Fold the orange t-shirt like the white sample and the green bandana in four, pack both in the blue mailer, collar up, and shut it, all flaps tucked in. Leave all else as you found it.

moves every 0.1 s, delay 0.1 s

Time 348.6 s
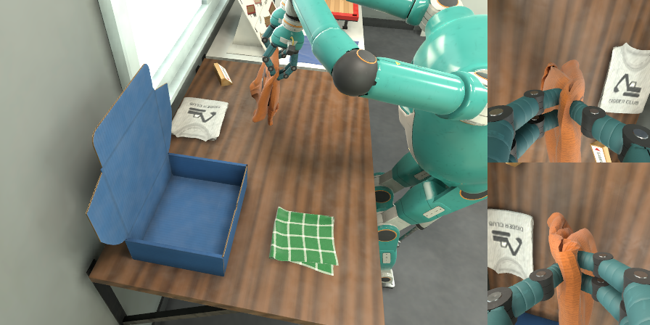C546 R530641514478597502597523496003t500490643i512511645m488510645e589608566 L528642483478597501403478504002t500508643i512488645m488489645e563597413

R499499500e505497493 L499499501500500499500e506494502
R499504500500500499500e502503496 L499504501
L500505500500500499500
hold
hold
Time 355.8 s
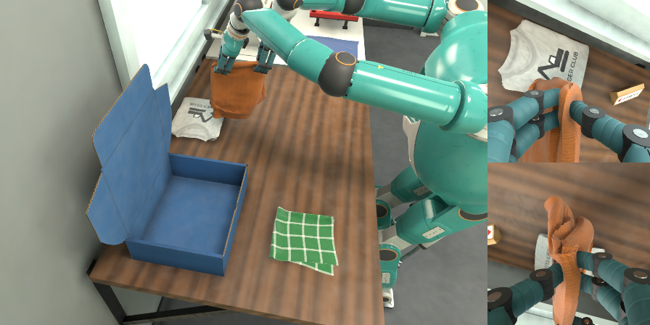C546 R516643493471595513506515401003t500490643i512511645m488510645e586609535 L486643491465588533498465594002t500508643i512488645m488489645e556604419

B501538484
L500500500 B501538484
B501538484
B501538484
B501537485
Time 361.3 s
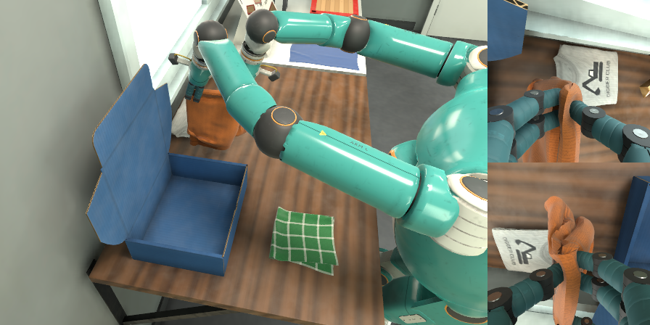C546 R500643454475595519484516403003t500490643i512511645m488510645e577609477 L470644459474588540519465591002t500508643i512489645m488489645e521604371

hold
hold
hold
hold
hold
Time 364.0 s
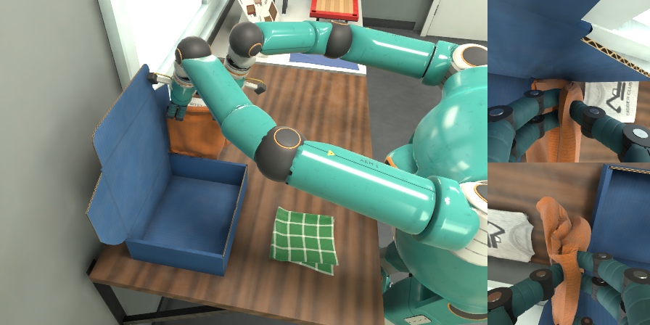C546 R490643437473595516496516401003t500490643i512511645m488510645e564609469 L460644438469588536508465593002t500508643i512489645m488489645e521604357

hold
R501501499500501500500 L501501500500501500500
R502503498499502500500 L502503500499502500500
R504506495498503500500 L503506499498503500500
R505508493498504499500 L504509498498504499500
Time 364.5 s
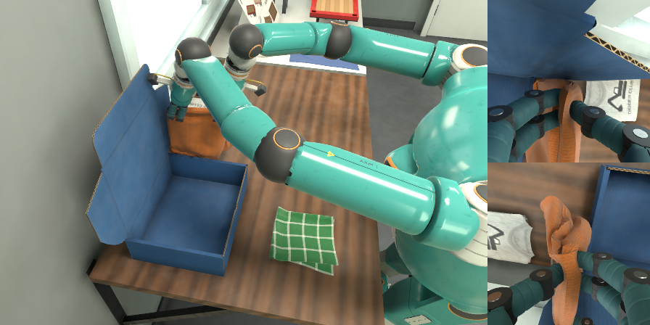C546 R490644436473595516494515401003t500490643i512511645m488510645e564610469 L460644438470588536510465593002t500508643i512489645m488489645e521604357

R506510491498506499500 L505511497498505499500
R506512489497507499500 L505513496497506499500
R505512488496507499500 L504513496496507499500
R503512489496506499500 L502512496496507499500
R501511488497504499500 L500512495497504500500
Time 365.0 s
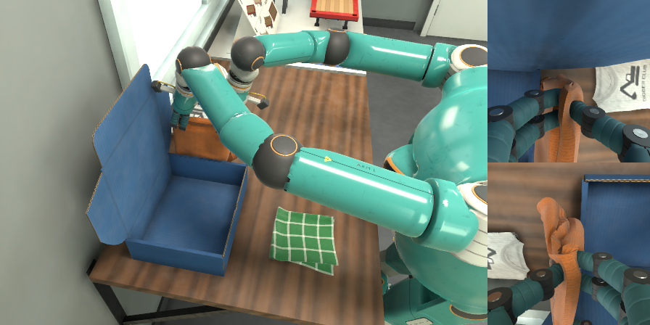C546 R493650431477596513483509402003t500490643i512511645m488510645e563614468 L463651436475591534519470594002t500508643i512489645m488489645e520606356

R499510487497501500500t500526484 L499511493497501500500
R498510485497500500500 L497510489497500500500
R498510485497500500500 L496509487497500500500
R498509484497500500500 L496510485497499500500
R497508484497499500500 L496509483497499501500
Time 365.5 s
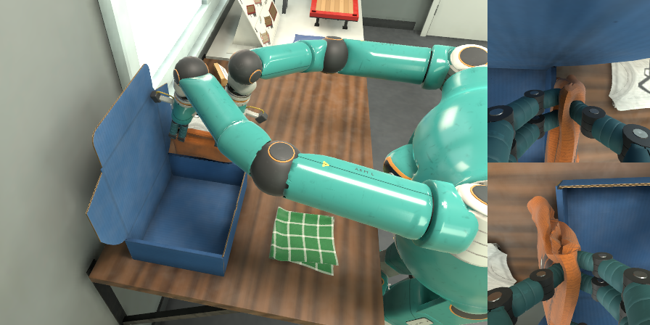C546 R492656424478597509481504402003t500490643i512511645m488510645e562617464 L462656431477593529521476595002t500507642i512489645m488489645e519609354

R497509483497499500500i500477488 L496509482497500501500
R498509484497500501500 L495509481497500500500
R498509484497500501500 L496510482497499500500
R498509484497499500500 L496510483497499500500
R498510484496499500500 L496510484497500500500
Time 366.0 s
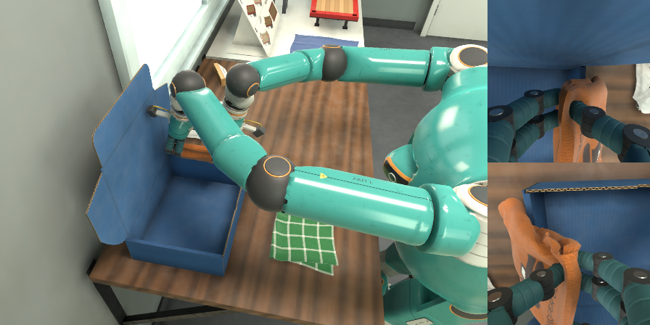C546 R491661416477597503482499402003t500491643i512511646m488510646e561620460 L461662421476594524520481596002t500507642i512488646m488489645e517610347

R498511485496499500500 L496510485497500500500
R498511486496499500500 L496511486496499501500
R498511486496499500500 L496512486496499501500
R498511487496500500500 L496512486496499500500
R498512486495500500500 L497512487496499500500
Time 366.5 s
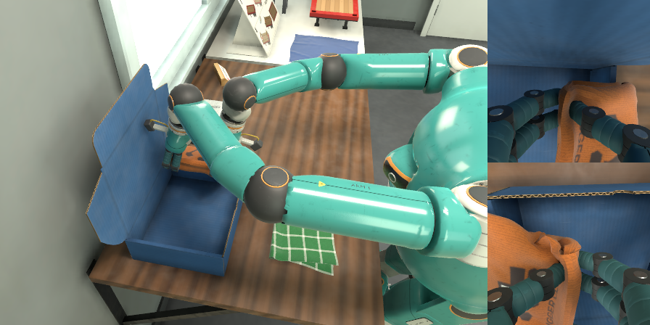C546 R489667408478597496483493402003t500491643i512511646m488510646e560624455 L459668413475595518519487597002t500507642i512488646m488489645e516612343

R498513487495499500500 L497512488496500501500t500475484
R499513488496499500500 L497513488496500501500
R499511489497499500500 L497511490496499500500
R499509490497499500500 L497509491497499500500
R499507494 L498507494
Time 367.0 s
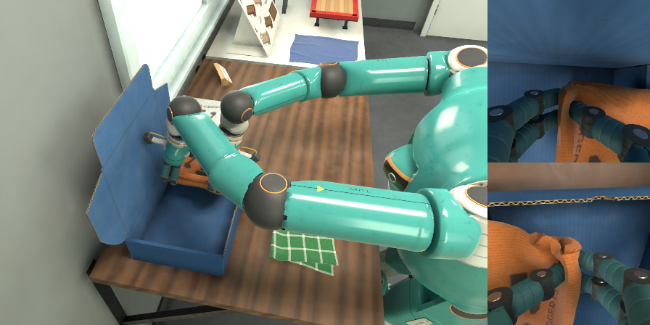C546 R488674402478597489484486402003t500491642i512511646m488510646e560628452 L458674407475596510518494598002t500507642i512488646m488489645e516614341

R500505496498500500500 L498505496498500501500
hold
R500500499
hold
hold
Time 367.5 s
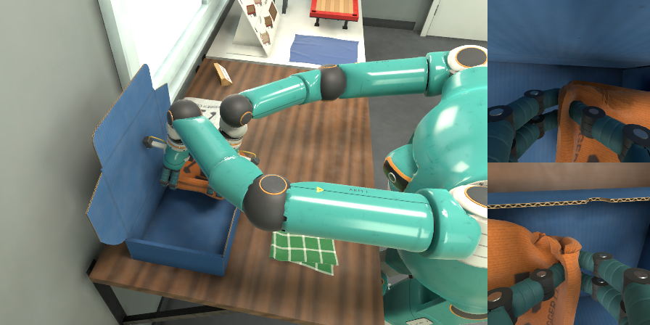C546 R488675400478597487484483403003t500491642i512511646m488510646e560630451 L458676405475596508518496598002t500507642i512488646m488489645e516615341

hold
hold
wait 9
R500500499500499500500 L499500499
R500502498 L498501498500499500500
R499503496500499501500 L497503495500498500500
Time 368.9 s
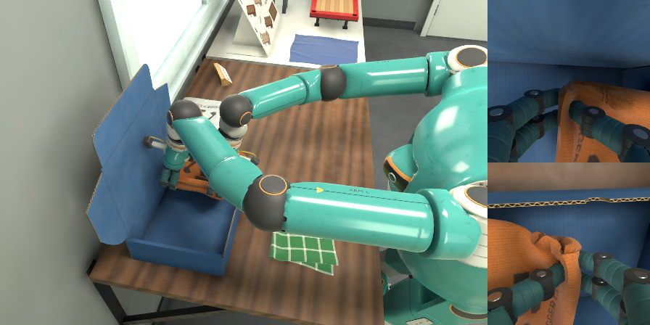C546 R488676400478597487484483403003t500491642i512511646m488510646e560630451 L458676405475596508518496598002t500507642i512488646m488489645e516615341

R499504495500498501500 L497504493500498500500
R498506493500497501500 L496505491499497500500
R497507492500497501500 L495506490499497501500
R497507492500497501500 L496507489499497501500
R498506491500497501500 L496507489499497500500
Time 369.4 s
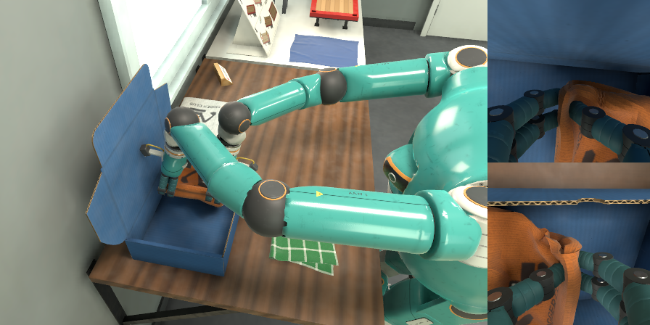C546 R486679397477596486488483402003t500491642i512511646m488510646e560631448 L456679401474596506514498599002t500507642i512488646m488489645e516616339

R498506491500497501500 L496507489499497500500
R498507491500497502500 L496507488498497501500
R498507491499497501500 L497507488498497501500
R499507490 L497506489498498501500
R499506489498498501500 L497506489498498501500
